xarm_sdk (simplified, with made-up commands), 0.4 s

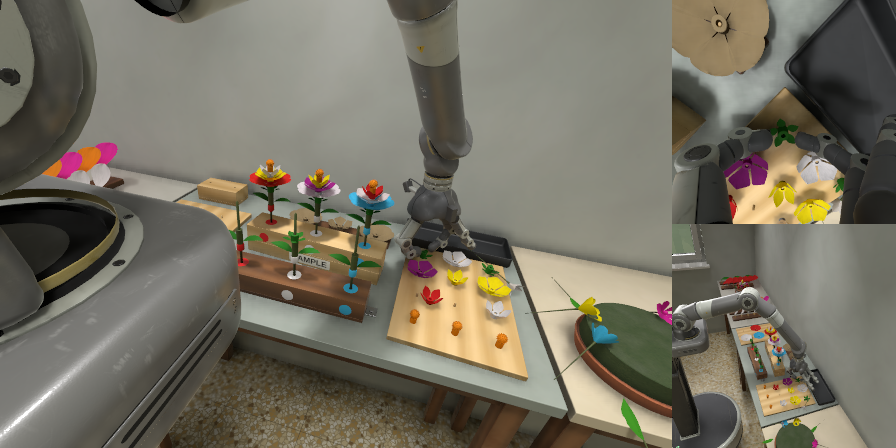R 669 -270 28, 6 -6 -100, 64 -76 8, 26, tips 0 -26 158, 30 125 157, 0 24 160, -30 119 162. Base. Camera -23 -204 451, 85 19 -49, 27 -96 8
arm.set_servo_cartesian([668.8, -270.3, 28.3, 175.4, -0.4, 40.0])
arm.set_gripper_position(147)
arm.move_thumb(0.0, -26.1, 157.9)
arm.move_index(30.3, 124.6, 157.1)
arm.move_middle(0.0, 23.6, 160.0)
arm.move_ring(-30.3, 118.8, 162.1)
base.move(0.0, 0.0, 0.0)

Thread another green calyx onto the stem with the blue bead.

arm.set_servo_cartesian([668.8, -270.1, 28.7, 175.4, -0.4, 40.0])
arm.set_gripper_position(91)
arm.move_thumb(0.0, -21.1, 157.9)
arm.move_index(30.3, 124.6, 157.3)
arm.move_middle(0.0, 18.6, 160.0)
arm.move_ring(-30.3, 124.3, 156.5)
